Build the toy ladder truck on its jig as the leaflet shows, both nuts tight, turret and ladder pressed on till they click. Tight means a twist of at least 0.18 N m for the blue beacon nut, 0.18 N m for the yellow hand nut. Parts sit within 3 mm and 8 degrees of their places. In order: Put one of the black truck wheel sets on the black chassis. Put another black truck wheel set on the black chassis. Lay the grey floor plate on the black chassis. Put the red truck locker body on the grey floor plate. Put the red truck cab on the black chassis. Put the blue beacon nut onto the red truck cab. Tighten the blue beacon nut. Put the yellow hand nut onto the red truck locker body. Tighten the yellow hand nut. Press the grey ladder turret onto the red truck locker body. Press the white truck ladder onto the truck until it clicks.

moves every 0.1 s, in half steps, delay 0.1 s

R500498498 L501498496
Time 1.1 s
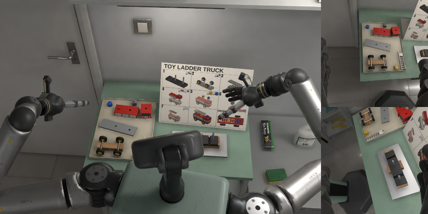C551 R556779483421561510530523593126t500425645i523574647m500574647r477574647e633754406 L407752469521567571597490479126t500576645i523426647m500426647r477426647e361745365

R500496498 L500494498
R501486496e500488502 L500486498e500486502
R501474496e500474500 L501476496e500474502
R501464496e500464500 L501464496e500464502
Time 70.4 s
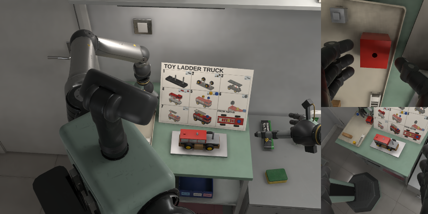C551 R584735422449561561585523547126t500425645i523574647m500574647r477574647e587710312 L471843544502600500600498497059t500539645i523463647m500462646r477462647e423723513

hold
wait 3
L502496496
hold
hold
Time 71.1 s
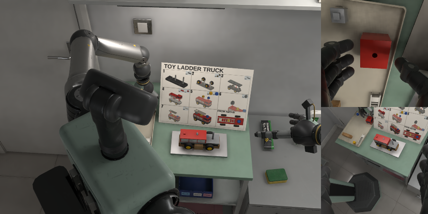C551 R584735422449561561585523547126t500425645i523574647m500574647r477574647e587710312 L472843544502600500600498497059t500539645i523463647m500462647r477462647e423723513

hold
L500506496
L499516494
L497530492500498500500
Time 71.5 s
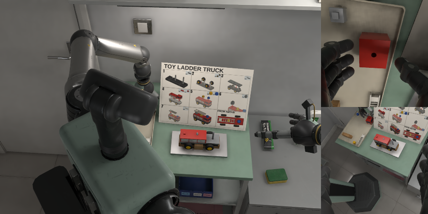C551 R584735422449561561585523547126t500425645i523574647m500574647r477574647e587710312 L472844544502600500600498497059t500539645i523463647m500462647r477462647e424724513

L499538491
L501536490
L500528493
L500518496
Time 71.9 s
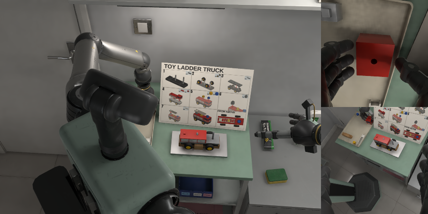C551 R584735422449561561585523547126t500425645i523574647m500574647r477574647e587710312 L472852542501600500600499498059t500539645i523463647m500462646r477462647e427727513

L500510496
hold
hold
hold
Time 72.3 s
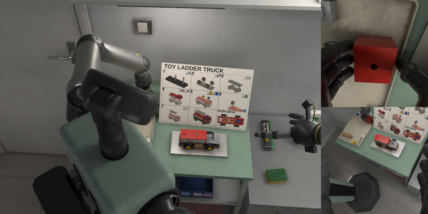C551 R584735422449561561585523547126t500425645i523574647m500574647r477574647e587710312 L472854542502600500600498498059t500539645i523463647m500462647r477462647e428728513

Lt500497500i500503500m500503500r500504500
Lt500495500i500505500m500505500r500505500
Li500505500r500505500
Lt500495500i500505500m500505500r500505500
Lt500495500i500505500m500505500r500505500
Lt500499500i500505500m500505500r500506500
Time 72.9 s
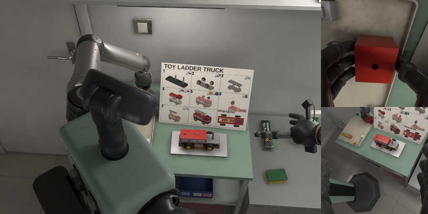C551 R584735422449561561585523547126t500425645i523574647m500574647r477574647e587710312 L472854542502600500600498498049t500535645i523468647m500468647r477468647e427728513

Lt500499500i500501500m500501500r500501500
Lt500491498i500503499m500503499r500504499
Lt500482496i500506499m500506499r500507498
Lt500478494i500509498m500509498r500510498
L499494498i500510498r500510498
L499488498i500511498m500511498r500512498
L499474498t500480495
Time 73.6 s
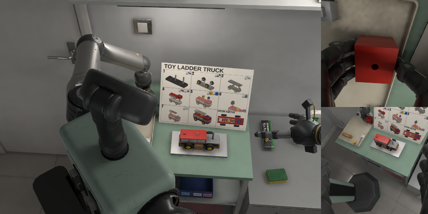C551 R584735422449561561585523547126t500425645i523574647m500574647r477574647e587710312 L472853542502600500600498498046t500533645i523469647m500469646r477469647e427728513

L498456497
L499436494501498502500e479468501
L497416492501496502500e468462498
L498408478503492498500e455462495
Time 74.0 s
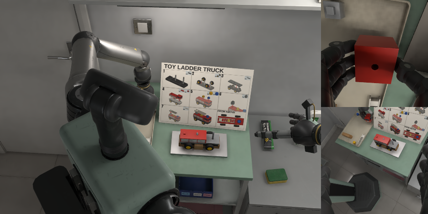C551 R584735422449561561585523547126t500425645i523574647m500574647r477574647e587710312 L472843542501600501600499499046t500533645i523469647m500469646r477469647e420721513

L500410455508482495500e438470487
L503412432515472493500
L503418411518462491500
L513424400518456487500
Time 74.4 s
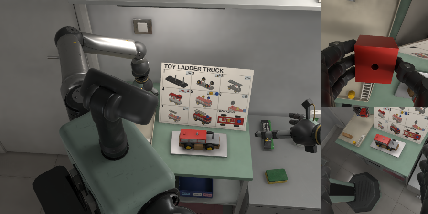C551 R584735422449561561585523547126t500425645i523574647m500574647r477574647e587710312 L472824531505599509599494516046t500533645i523469647m500469646r477469647e405716509

L526432399513452483500
L547442405507448481500
L569454417500446481500
L588462426493444481500e598486533
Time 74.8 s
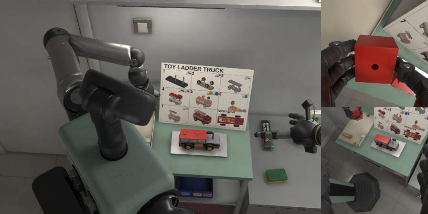C551 R584735422449561561585523547126t500425645i523574647m500574647r477574647e587710313 L480810510512597520584479549046t500533645i523469647m500469646r477469647e407715510

L602466429488442481500
L607474441486446485500
L610486453482450490500
Re500500504 L612496468482452497500e638476502
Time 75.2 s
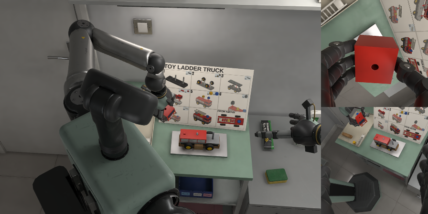C551 R584735422449561561585523547126t500425645i523574647m500574647r477574647e587710313 L503804496516597517554477581046t500533645i523469647m500469646r477469647e434712515

L614506483483458503500e638476492
L621510493484462505500e636490479
L620516496484464508500
L610520500485468510500
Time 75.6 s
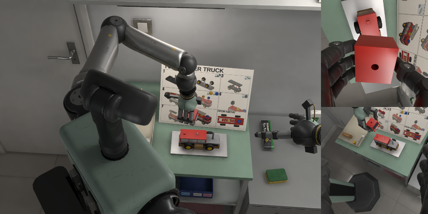C551 R584735422449561561585523547126t500425645i523574647m500574647r477574647e587710312 L529806493509599508527490596046t500533645i523469647m500469646r477469647e463709511

L592530500489472509500e607514459
L566540499492480505500e583512460
L542548500495488503500e562520466
L519554500498494501500
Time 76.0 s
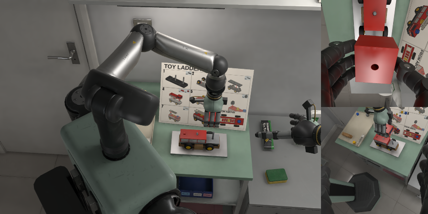C551 R585735422449561561585523547126t500425645i523574647m500574647r477574647e587710312 L548814493501600500509500600046t500533645i523469647m500469647r477469647e482713502

L503556501
L497542502
L497530499
L497516499
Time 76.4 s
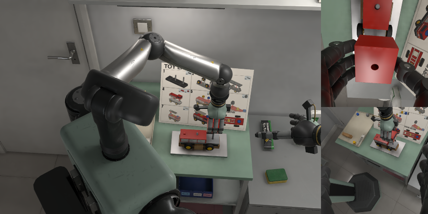C551 R584735422449561561585523547126t500425645i523574647m500574647r477574647e587711312 L550825493500600499507500600046t500533645i523469647m500469646r477469647e485719501

hold
hold
hold
hold
hold
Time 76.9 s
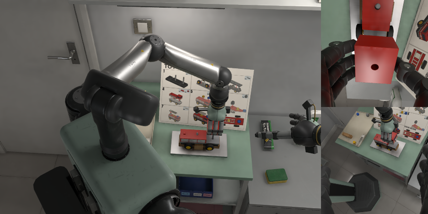C551 R584735422449561561585523547126t500425645i523574647m500574647r477574647e587711312 L549826493501600500507500600046t500533645i523469647m500469646r477469647e485719501

L497498502
hold
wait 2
L499502498
L501506497499500498500
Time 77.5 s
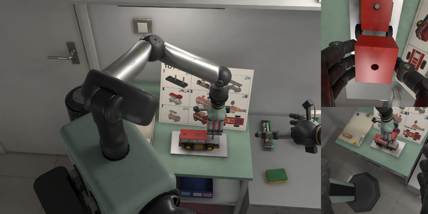C551 R584735422449561561585523547126t500425645i523574647m500574647r477574647e587711312 L549826494501600500507500600046t500533645i523469647m500469646r477469647e485719501

L501510497
L500514500497500499500
L499514498
L499512498
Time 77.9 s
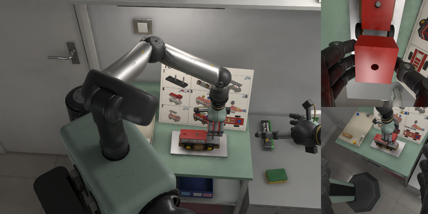C551 R584735422449561561585523547126t500425645i523574647m500574647r477574647e587711312 L550829493501600498507502600046t500533645i523469647m500469646r477469647e485722500

L499508498
L497504499
hold
hold
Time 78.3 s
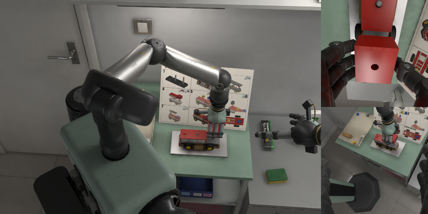C551 R584735422449561561585523547126t500425645i523574647m500574647r477574647e587711312 L550831493501600498508502600046t500533645i523469647m500469646r477469647e485722500

L497506499
L497516499
L497528499
L497538499
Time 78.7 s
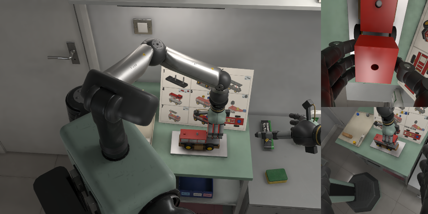C551 R584735422449561561585523547126t500425645i523574647m500574647r477574647e587711312 L550835493501600498507502600046t500533645i523469647m500469646r477469647e486725499

L497536499502500499500
L497532499
L497522499
L496510498
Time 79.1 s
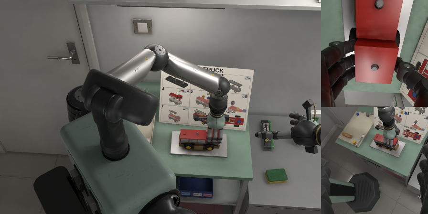C551 R584735422449561561585523547126t500425645i523574647m500574647r477574647e587711312 L550842493501600499507501600046t500533645i523469647m500469646r477469647e487729497

L497502499
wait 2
L497500499t500484496i500506499r500505499
Lt500490500i500500501m500503501r500500501
Lt500508505i500471502m500487504r500472502
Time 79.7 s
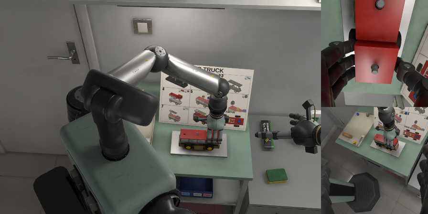C551 R584735422449561561585523547126t500425645i523574647m500574647r477574647e587711312 L550842493502600499507501600047t500533645i523468647m500468647r477468647e487729497

Lt500530504i500451496m500468502r500450496
Lt500541500i500442487m500463499r500442486
Lt500536496i500453481m500473497r500454481
Lt500520496i500478489m500483497r500474484
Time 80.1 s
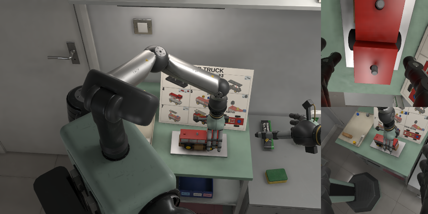C551 R584735422449561561585523547126t500425645i523574647m500574647r477574647e587711312 L550843493501600499507501600114t500565648i523411639m500434649r477412639e487730497

Lt500510497i500488491r500487491
Lt500505498i500494495m500496499r500494495
L496498500t500501499m500501500
L483496499502498499500t500497499m500505500
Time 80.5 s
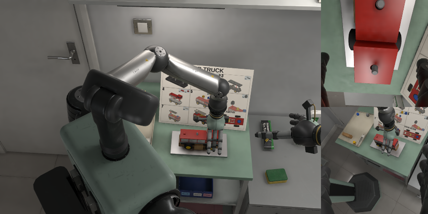C551 R584735422449561561585523547126t500425645i523574647m500574647r477574647e587711312 L550843493501600499507501600126t500574646i523398630m500427647r477398630e487729497

L464496499505496497500t500493499m500508499
L436496500510494494500t500491499m500510499e448488534
L409494502514490492500t500489499m500510499e426486544
L386494503516488488500t500491500m500510500e405486548
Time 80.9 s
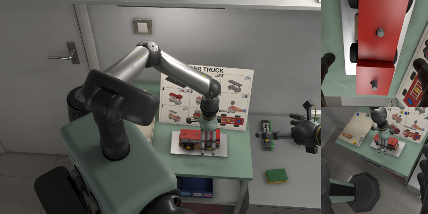C551 R584735422449561561585523547126t500425645i523574647m500574647r477574647e587711312 L537842494505600506502494600109t500564645i523397629m500438647r477398629e475727505

L371494500518488487500t500493500m500511500e391490544
L365492499518488487500t500494500m500511500
L367492498518486487500t500494500m500512500
L367494498517486485500t500493500m500512500
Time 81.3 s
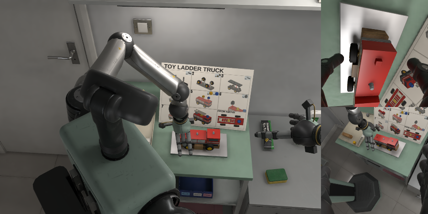C551 R584735422449561561585523547126t500425645i523574647m500574647r477574647e587710312 L506840494515596523489479597086t500556645i523397629m500452646r477398629e450726513

L367494498517486485500t500492500m500512500
L370494503516486488500t500492500m500512500e356506493
L374496510514484492500t500491500m500512500e348504479
L375498526511482495500t500491500m500511500
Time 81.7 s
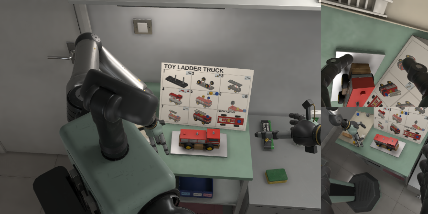C551 R584735422449561561585523547126t500425645i523574647m500574647r477574647e587710312 L481839496519592534477470593066t500549645i523397629m500464647r477398629e418727512

L378498538507480500500t500491500m500505500
L381500548506476506500t500491500m500505500
L385500553505474508500t500491500
L388500555504474507500t500490500
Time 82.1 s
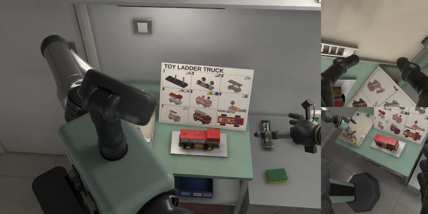C551 R584735422449561561585523547126t500425645i523574647m500574647r477574647e587710313 L454838506509590542462464585050t500539645i523397629m500471647r477398629e394720503

L388502558504474507500t500499500m500502500
L396504567500476504500t500494499i500502501m500511498r500502502
L415504576494476501500t500498500i500501500m500501500r500499500
L436508590480476498500t500495499i500500499m500498500e481492484
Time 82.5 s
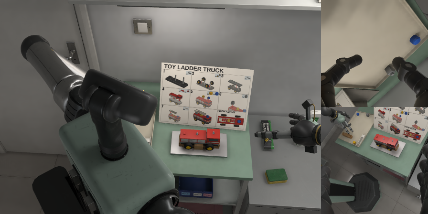C551 R584735422449561561585523547126t500425645i523574647m500574647r477574647e588710313 L432839521498591542448463577038t500534645i523399631m500478646r477398630e383714496

L457510605471476495500t500497500i500498499m500499500e500506500
L473512611462476493500t500496500m500497500
L482514610460476492500
L490514598464478492500
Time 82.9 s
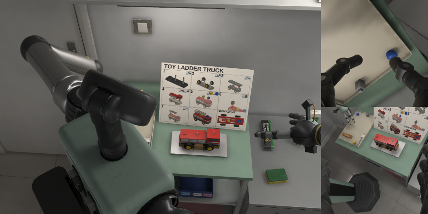C551 R584735422449561561585523547126t500425645i523574647m500574647r477574647e588710313 L424843545499599517434486574038t500530645i523397629m500474646r477397629e388716500

L492514578471482495500
L495510548482488497500
L498506523490494499500
L497504507
